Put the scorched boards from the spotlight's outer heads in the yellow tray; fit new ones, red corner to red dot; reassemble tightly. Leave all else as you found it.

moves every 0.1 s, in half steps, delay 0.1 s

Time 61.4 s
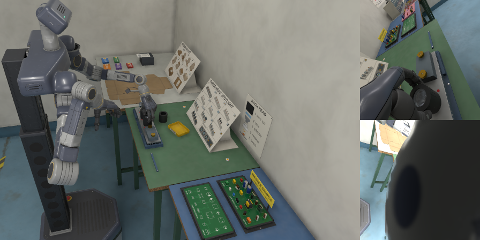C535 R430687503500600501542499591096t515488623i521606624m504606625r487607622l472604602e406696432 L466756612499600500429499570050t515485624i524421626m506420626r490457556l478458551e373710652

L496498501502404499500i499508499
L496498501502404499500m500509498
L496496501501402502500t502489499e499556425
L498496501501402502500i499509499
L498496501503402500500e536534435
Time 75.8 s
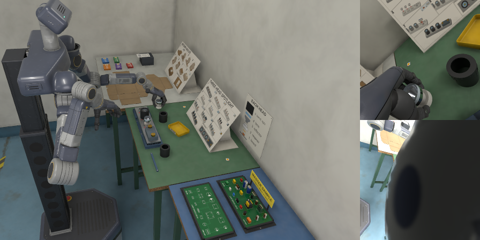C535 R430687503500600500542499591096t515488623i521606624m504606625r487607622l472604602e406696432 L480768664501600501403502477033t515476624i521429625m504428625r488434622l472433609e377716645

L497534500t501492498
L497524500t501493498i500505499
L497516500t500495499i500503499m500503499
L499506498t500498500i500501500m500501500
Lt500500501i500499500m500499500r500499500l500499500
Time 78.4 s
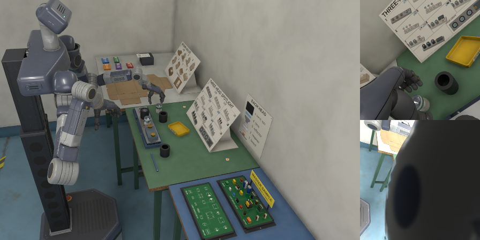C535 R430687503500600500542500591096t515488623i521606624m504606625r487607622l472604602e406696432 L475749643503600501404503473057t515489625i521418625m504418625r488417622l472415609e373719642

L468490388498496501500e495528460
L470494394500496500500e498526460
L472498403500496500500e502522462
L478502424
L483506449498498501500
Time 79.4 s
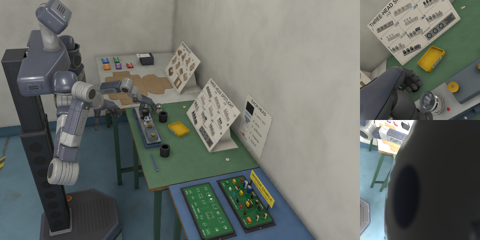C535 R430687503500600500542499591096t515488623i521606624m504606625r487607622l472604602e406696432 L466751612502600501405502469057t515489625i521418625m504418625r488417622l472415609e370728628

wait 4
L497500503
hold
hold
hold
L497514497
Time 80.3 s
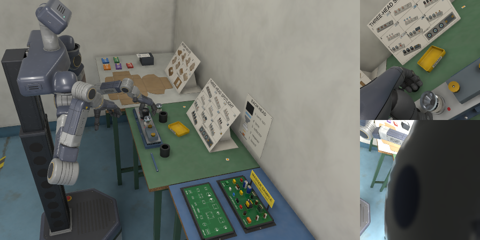C535 R430687503500600500542499591096t515488623i521606624m504606625r487607622l472604602e406696432 L466751613502600501405502469057t515489625i521418625m504418625r488417622l472415609e370728628

L496530493502500499500
L496540495e483508483
L497544500
L498542501
L498534501
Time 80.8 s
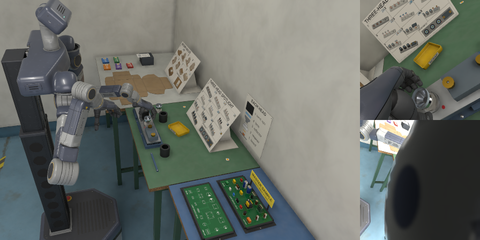C535 R430687503500600500542499591096t515488623i521606624m504606625r487607622l472604602e406696432 L466760612502600501405503469057t515489625i521418625m504418625r488417622l472415609e366730623

L498524501
L497516500
hold
hold
hold
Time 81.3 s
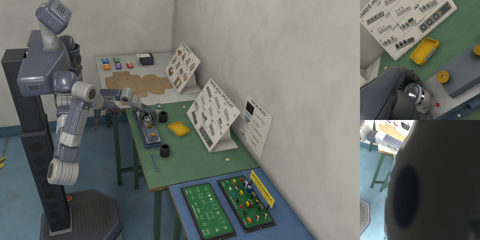C535 R430687503500600500542499591096t515488623i521606624m504606625r487607622l472604602e406696432 L466765612503600501405503469057t515489625i521418625m504418625r488417622l472415609e364731621

L498500501t500491500i500509500m500508500r500508500l500508500
Lt500488500i500512500m500512500r500512500l500512500
Lt500488500i500512500m500512500r500512500l500511500
Lt500497499i500501500m500501500r500506500
Lt500495498i499500499m500499499
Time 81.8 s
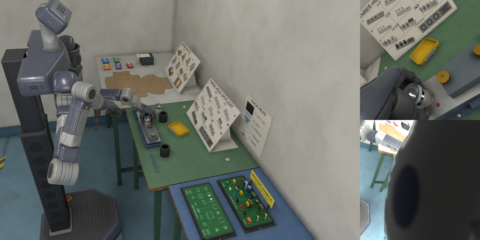C535 R430687503500600500542499591096t515488623i521606624m504606625r487607622l472604602e406696432 L466765612503600501405503469037t515480625i522428626m504428626r488430622l472428609e364731621

Lt501493498i499501499
Lt500492499i500505499m500503499r500503500l500503500
Lt500497500i500503500m500502500
Lt500497500i500503500m500502500
Lt500495500i500503500
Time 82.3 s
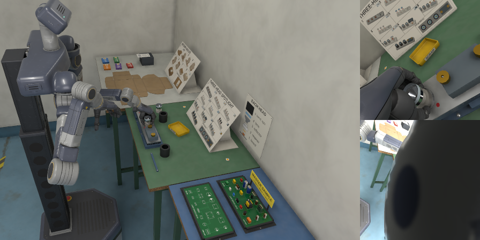C535 R430687503500600501542499591096t515488623i521606624m504606625r487607622l472604602e406696432 L466765612503600501405503469035t515478624i521428625m504427625r488433622l472431609e364731621

Lt500493499i500504500m500502500
L497496500
L497490500t500492498i500505499m500504499r500501500l500502500
L498482501r500502500
L498474501t501493499i499506499
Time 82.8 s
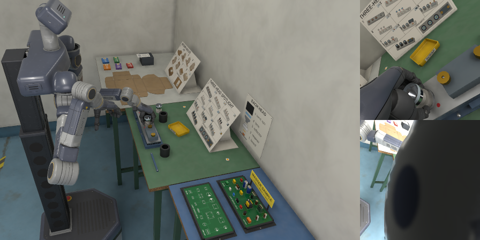C535 R430687503500600500542499591096t515488623i521606624m504606625r487607622l472604602e406696432 L466763612502600501405503469034t515477624i521429625m504428625r488434622l472432609e365731622

L500464500i499505499
L502456496500502500500
L508452491500506500500
L518450484500512500500e545476543
L530454477500518500500
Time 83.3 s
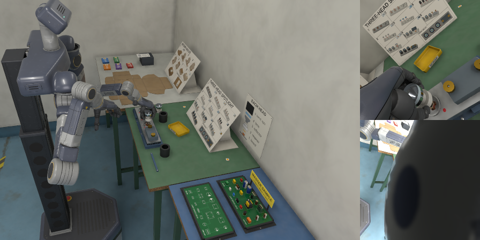C535 R430687503500600501542499591096t515488623i521606624m504606625r487607622l472604602e406696432 L468752610503600501404503474034t515478624i521429625m504429625r488435622l472433609e372727629

L544460468500526500500
L554468459500532500500
L563478451500536500500t500491499
L568492447497540500500t500490498i500505499
L571504448499540498500t501489498i500506499m500504500
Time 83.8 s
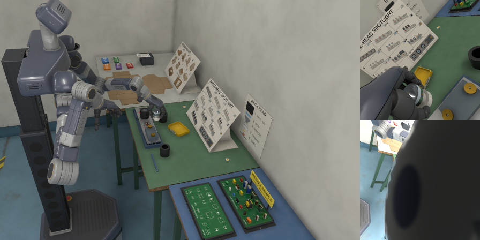C535 R430687503500600500542499591096t515488623i521606624m504606625r487607622l472604602e406696432 L484745598502600500400502505034t515477624i521429625m504428625r488435622l472433609e392717637

L568518450499540498500t501488498e565462500
L562532452499538498500t501489498m500504499e559466492
L556544460499532498500i500507499
L545552467499526498500
L533558477500520497500
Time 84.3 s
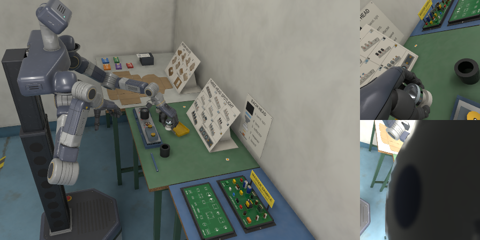C535 R430687503500600500542499591096t515488623i521606624m504606625r487607622l472604602e406696432 L502754585501600499407501537033t515477624i522429626m504428626r488435622l472433609e409708633

L521566485500514497500
L512564492499508498500
L504556499499504498500
L498546501
L497536503t501491498i499506499
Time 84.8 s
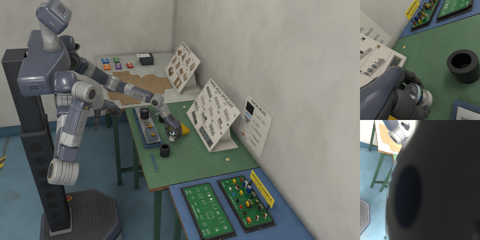C535 R430687503500600500542499591096t515488623i521606624m504606625r487607622l472604602e406696432 L506770582502600499410502544033t515477624i522429626m504428625r488435622l472433609e411710627

L498526501t501493499i499505499
L497518500
L496510501t500496499i500503499m500502499
Lt500499500i501500500m500499500
Lt500501500i500498500m500498500r500498500l500498500
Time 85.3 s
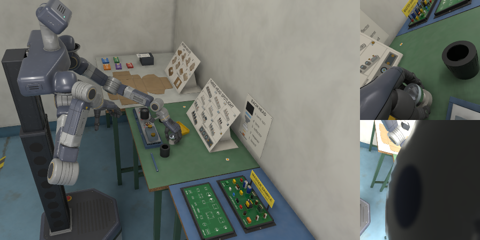C535 R430687503500600501542499591096t515488623i521606624m504606625r487607622l472604602e406696432 L505774582502600499410503544036t515478625i522428626m503427625r488434622l472432609e411711626

Lt500502500i500497500m500497500r500497500l500497500
Lt500503500i500496500m500496500r500495500l500495500
Lt500507500i500493500m500493500r500490500l500488500
Lt500509500i500491500m500492500r500489500l501488500
Li500494500r500489500
Ll500495500
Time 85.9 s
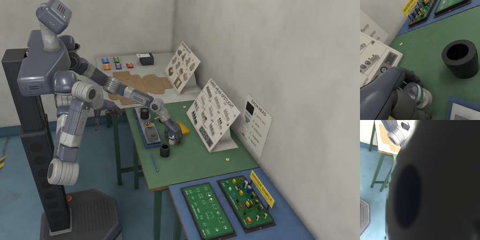C535 R430687503500600501542499591096t515488623i521606624m504606625r487607622l472604602e406696433 L505774582502600499410502544055t515487625i521418626m503418625r488421622l473418609e411711626

Lm501500500
hold
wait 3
L498480501e505490509
L498460501
L498446501
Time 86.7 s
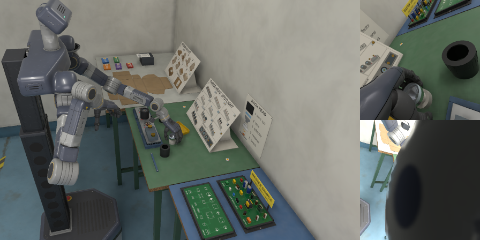C535 R430687503500600501542499591096t515488623i521606624m504606625r487607622l472604602e406696433 L506771582502600499410503544056t515489624i521418626m504418625r488418622l472415610e411710628

L497442500
L498450501
L497464500
L497480500
hold
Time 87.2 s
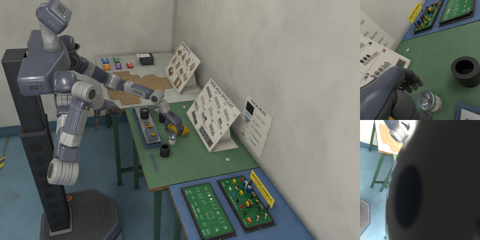C535 R430687503500600501542499591096t515488623i521606624m504606625r487607622l472604602e406696433 L506759582502600499410503544056t515489624i521418626m504418625r488418622l472415610e412708630

hold
hold
Lt500501500i499499500m500501500
Lt500506501i498493501m500510497r500506498l501501500
Lt500514500i496485500m500529480r500524488l503518498
Lt500519499i495481498m501535462r502540465l506539484
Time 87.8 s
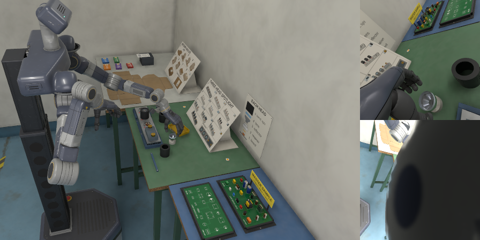C535 R430687503500600501542499591096t515488623i521606624m504606625r487607622l472604602e406696433 L506759582502600499410502544060t515496625i519409627m504433618r487429618l474421610e412707630

Lt500517498i496485497m502523458r503532452l505541463
Lm501509473r502514464l503524458
Lm501501489l501506472
Lm500500496l500498488
Lm500500498r500500498l500499496
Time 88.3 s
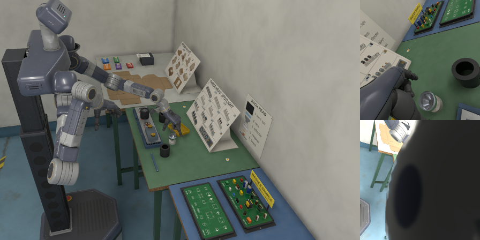C535 R430687503500600501542499591096t515488623i521606624m504606625r487607622l472604602e406696433 L506759582502600499410502544072t515512623i515394624m506456576r490460570l478461563e412707630

Lr500500496l501500497
L495490504501500502500t500488502i500512502
L489470512503500503500t500484501i500517500
L481456524503500503500t500486498i500515496
L471454537t500490493i500512487e483492536
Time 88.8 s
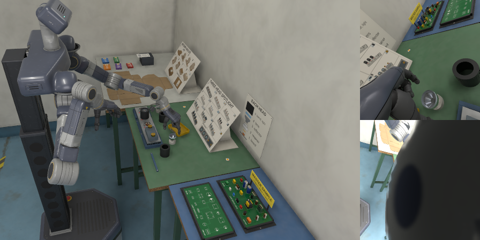C535 R430687503500600501542499591096t515488623i521606624m504606625r487607622l472604602e406696433 L504754585501600501410500544048t515497624i515412623m506456575r490460566l479461560e411706633

L457456555t501489485i501511484e465498545
L442462573t501490485i501510488e445506550
L434470585t501489490i501510495
L429478589t500494497i500500499
L429486592500502503500t500496498i500501499m500500498r500499499l500499499
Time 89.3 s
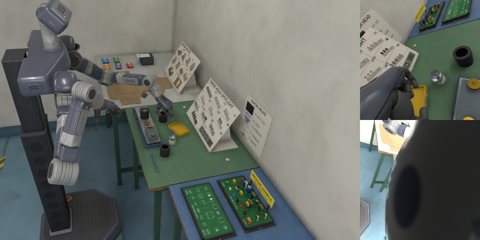C535 R430687503500600501542499591096t515488623i521606624m504606625r487607622l472604602e406696432 L489744605501600501410501544024t516481607i517427608m506456575r490460566l479461560e395709645

L429492592t500497499i500504500m500500499r500499500
L429498592i500505500e422510522
L427506593t500498500i500503501m500500501l500500501e422508516
L429512592t501497500i500501500e424510507
L430518591t500499500i500502500l500501500e431512499
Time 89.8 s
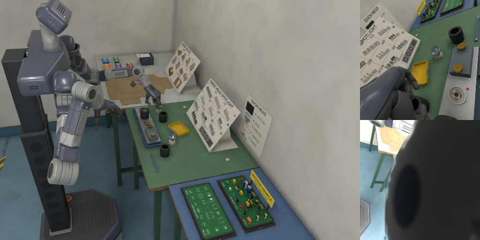C535 R430687503500600501542499591096t515488623i521606624m504606625r487607622l472604602e406696433 L469745630500600500411500545018t517477606i517431608m506456574r490459566l479461560e372713650

L433526588i500501500e437512494
L437538583t500499500i500502500e444510490
L446548569i500499500
L461556549i500499500
L475554529
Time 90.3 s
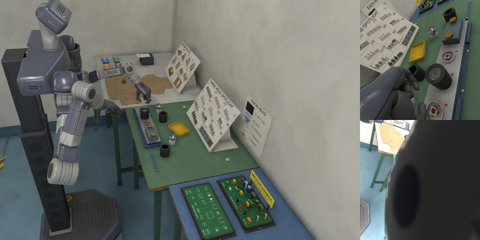C535 R430687503500600500542499591096t515488623i521606624m504606625r487607622l472604602e406696433 L454756651500600500411500545017t517475606i517431608m506456574r490459566l479461559e359716646

L489544515
L495528504
L497512500
hold
hold
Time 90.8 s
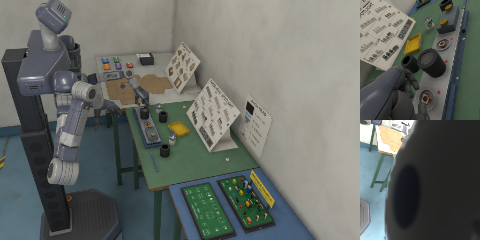C535 R430687503500600500542499591096t515488623i521606624m504606625r487607622l472604602e406696433 L452763653500600500411499545016t517475606i517431608m506456574r490459566l479461559e358718644

hold
hold
hold
L500498497
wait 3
L500512503499504498500
L501524504499506498500
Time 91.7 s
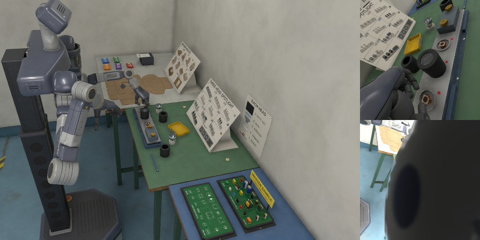C535 R430687503500600500542499591096t515488623i521606624m504606625r487607622l472604602e406696432 L453763653500600500411500545016t517475606i517431608m506456574r490459566l479461559e358718644

L501524502
L499518498
L497512500
L497510500
hold
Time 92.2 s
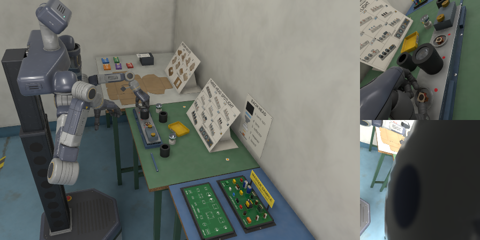C535 R430687503500600500542499591096t515488623i521606624m504606625r487607622l472604602e406696432 L453769653500600500412500547016t517475606i517431608m506456574r490459566l479461559e359719643

hold
Lt501496500i501504500
Lt501495500i501505500
Li500505500
Lt500498500i500505500
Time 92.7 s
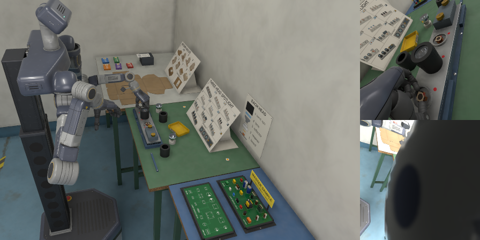C535 R430687503500600500542499591096t515488623i521606624m504606625r487607622l472604602e406696432 L453769653500600500412500547011t518471606i518435608m506456574r490459566l479461559e359719643

Lt500501499i500502499r500500499
Lt500499498i501503498m500500497r500500497l500499498
Ll501500497
Lt500496499i500504499m500500497r500500497l501499497
Lm500500497r500500497l501499498
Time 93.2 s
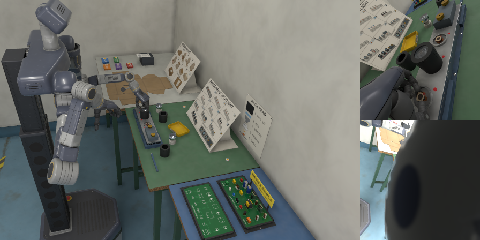C535 R430687503500600500542499591096t515488623i521606624m504606625r487607622l472604602e406696433 L453769653500600500412500547011t518472606i518436607m506456571r490459564l479461557e359719643

Lm500500497r500500497l500500498
Lm500500497r500500497l500500498
hold
Lm500499498r500499498l500499499
L498498501
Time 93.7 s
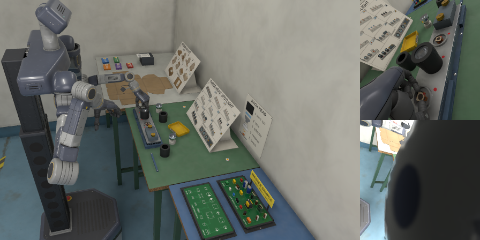C535 R430687503500600500542499591096t515488623i521606624m504606625r487607622l472604602e406696433 L453769653500600500412500547010t518471606i518436608m506456567r490459559l479460554e359719643

L498496501
L500492500
L500480500e496492511
L497468500
L497454500500502500500
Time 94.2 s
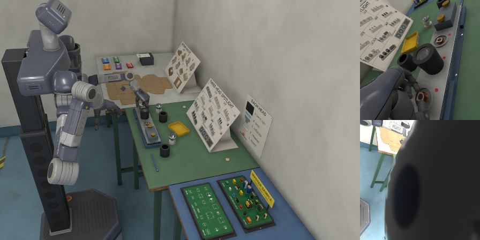C535 R430687503500600500542500591096t515488623i521606624m504606625r487607622l472604602e406696432 L453766653500600500412500547010t518471606i517436608m506455566r490459559l479459553e359718645

L498444501500504500500
L501436504500510500500
L501438507500516500500
L501462507500516500500
L501490507497512500500
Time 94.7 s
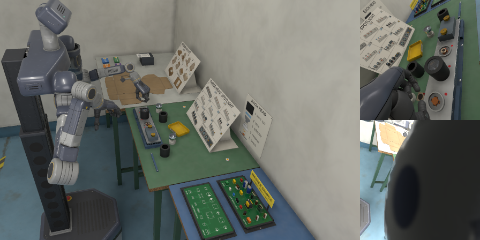C535 R430687503500600500542499591096t515488623i521606624m504606625r487607622l472604602e406696432 L454751655500600501416500555010t518471606i517436608m506455566r490459559l479459553e361712651

hold
L498500501500502500500
hold
hold
hold
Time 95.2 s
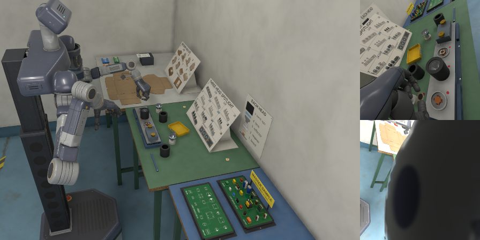C535 R430687503500600500542499591096t515488623i521606624m504606625r487607622l472604602e406696432 L454751655500600500419500558010t518471606i517436608m506455566r490459559l479459553e362712652

hold
L497502500
hold
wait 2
B501500496
B505501485
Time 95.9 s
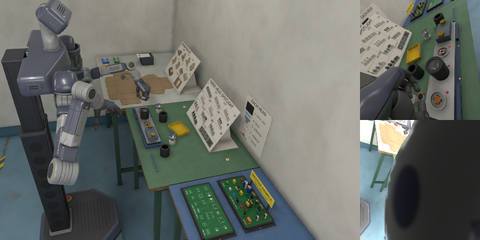C535 R430687503500600500542499591096t515488623i521606624m504606625r487607622l472604602e406696432 L454751655500600500419500559010t518471606i517436608m506455566r490459559l479459553e363712652

B511502470
L502500499 B516503455
B519504444
B522504436
Lt499498499i501505497 B524504432
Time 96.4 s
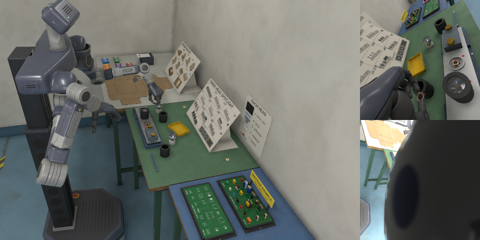C535 R430687495500600500558500582096t515488623i521606624m504606625r487607622l472604602e394696430 L481751641500600499431501572010t518471606i517436608m506455566r490459559l479459553e391712654

B523504432
B521504437
B519503445
B515503456
B510502471
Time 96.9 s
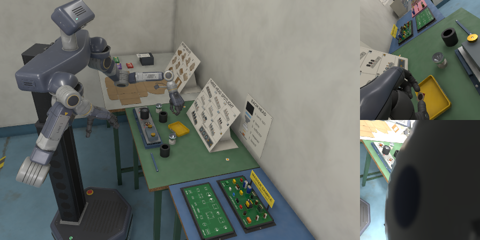C535 R428687486500600500575500567096t515488623i521606624m504606625r487607622l472604602e378696431 L511751616500600500449500586011t517471607i518436608m506455566r490459559l479459553e425712649

B504501487
hold
hold
hold
hold
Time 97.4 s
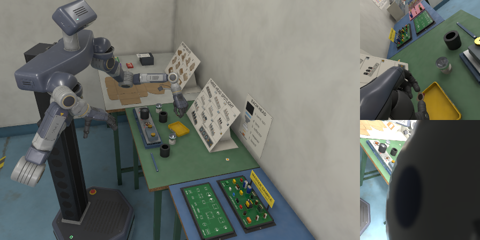C535 R427687485501600500576499565096t515488623i521606624m504606625r487607622l472604602e376696431 L513751613500600500451501587011t517471607i518436608m506455566r490459559l479459553e428712648

hold
hold
hold
hold
L500500500500504500500
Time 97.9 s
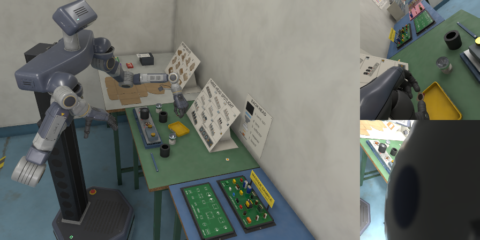C535 R428687485500600500576499565096t515488623i521606624m504606625r487607622l472604602e377696431 L513751613500600500451500587011t517471607i518436608m506455566r490459559l479459553e429712648

L504506502500508500500
L507530502500510500500
L507554502500510500500
L501568502
L498568501502502499500
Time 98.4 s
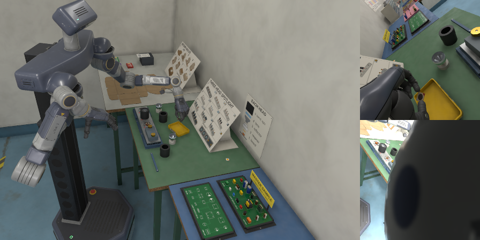C535 R428687485500600500576500565096t515488623i521606624m504606625r487607622l472604602e377696431 L515762614500600499458500591011t517471607i518436608m506455566r490459559l479459553e431713646

L498554501
L499534498
L499516498
hold
hold
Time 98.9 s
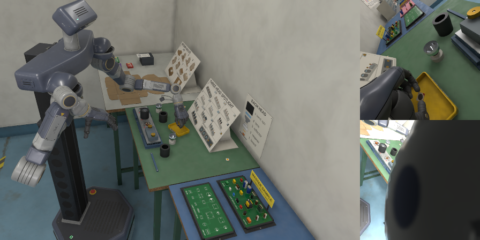C535 R428687485500600500576499565096t515488623i521606624m504606625r487607622l472604602e377696431 L515771613500600500458500591011t517471607i518436608m506455566r490459559l479459553e431715643

L498498501
L497500500
L492508494e497500503
L487516488
L491522489
L495528494
L497526500
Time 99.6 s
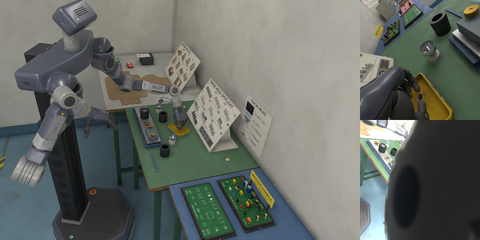C535 R428687485500600500576499565096t515488623i521606624m504606625r487607622l472604602e377696431 L513775612500600500458500591011t517471607i518436608m506455566r490459559l479459553e430717642

L498520501i501503499
L497510500t500499500i500501500
L497502500t500501500i500499500
Lt500503500i500498499
Lt500504501i500496500
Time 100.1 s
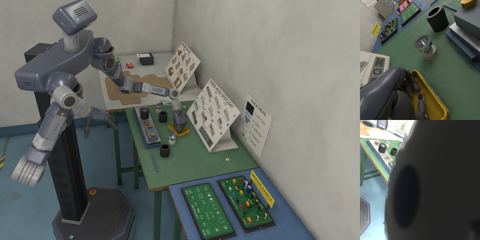C535 R428687485500600500576499565096t515488623i521606624m504606625r487607622l472604602e377696431 L513779611500600500458500591011t517472607i518436608m506455566r490459559l479459553e430717641

Lt500503500i499496500m500501503r500500502l500500502
Lm500501505r500500503l500501504
Lm500500505r500500504l500501504
Lm500500504r499500503l501501503
Lm500500503l500500502
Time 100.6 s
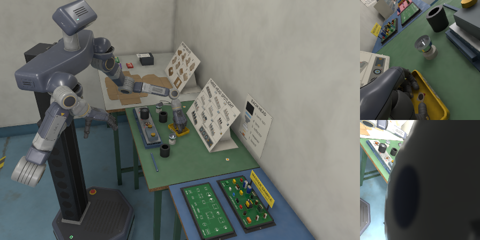C535 R428687485500600500576499565096t515488623i521606624m504606625r487607622l472604602e377696431 L513779612500600500458500591017t517475607i517431608m506456571r490459562l478461557e430717641

Lr500500502
Ll500500501
Lm500500501
L498496501r500501501
L498478501
L497458500r500501501
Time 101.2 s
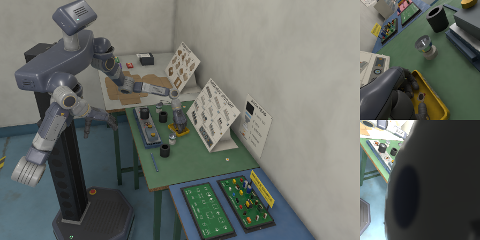C535 R428687485500600500576500565096t515488623i521606624m504606625r487607622l472604602e377696431 L513777612500600500458500591017t517475607i517431608m506456574r490460565l478461559e430717641

L494444500500502500500
L489438499500506500500
L472436501500516500500e491484523
L450440500500526500500e482484526
L425450501498540501500
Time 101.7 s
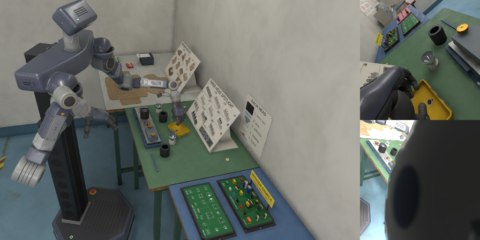C535 R428687485500600500576500565096t515488623i521606624m504606625r487607622l472604602e377696431 L507761612501600501469500595017t517475607i517431608m506456574r490460566l478461559e426714646

L405460502498552501500
L392474500498558501500
L387488499500560503500e456498514
L391500501500560503500e455496512
L398512503501556502500e457496508
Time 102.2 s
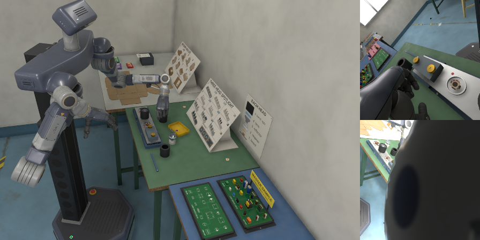C535 R428687485500600500576499565096t515488623i521606624m504606625r487607622l472604602e377696431 L479755612501600500521500598017t517475607i517431608m506456574r490460566l478461559e414714650

L419522501498544501500e466488516
L445530500498530501500e477484517
L469534500500516503500
L487532500500506503500
L496518498500502500500
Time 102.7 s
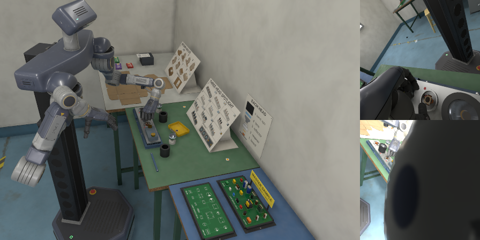C535 R428687485500600500576499565096t515488623i521606624m504606625r487607622l472604602e377696431 L466763612500600500545500589017t517475607i517431608m506456574r490460566l478461559e408712652

hold
L498500501
hold
L498502501
L500512500498502501500
L500522500498504501500
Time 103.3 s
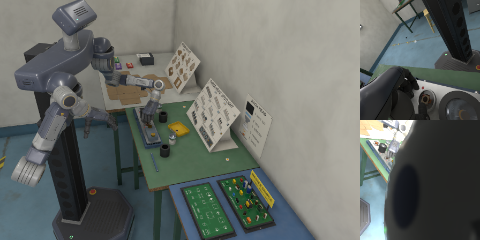C535 R428687485500600500576499565096t515488623i521606624m504606625r487607622l472604602e377696431 L466764612500600500545500589017t517475607i517431608m506456574r490460566l478461559e408713651

L499522498500504500500
L499516498
L500512500
L498510501
hold
